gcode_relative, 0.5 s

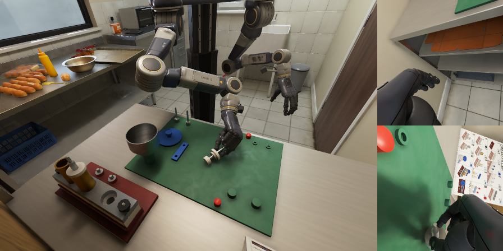R 512 -143 861, 21 -67 -71, 95 30 0, 8, tips 15 30 125, 15 63 126, 6 43 74, -10 40 66, -22 39 60. L 302 270 832, -9 0 -100, -100 0 9, 96, tips 15 12 123, 21 -106 124, 4 -106 125, -13 -107 122, -28 -104 102. Base. Camera 898 -341 1321, -76 17 -63, 26 96 -6

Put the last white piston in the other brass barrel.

T1 G91 G1 X0.0 Y0.3 Z-0.6 A0.0 B0.0 C0.0 S0.5
T1 M100 (thumb) 0.0 8.0 -1.6
T1 M100 (index) 1.6 -10.9 -2.2
T1 M100 (ring) 0.0 0.5 -1.0
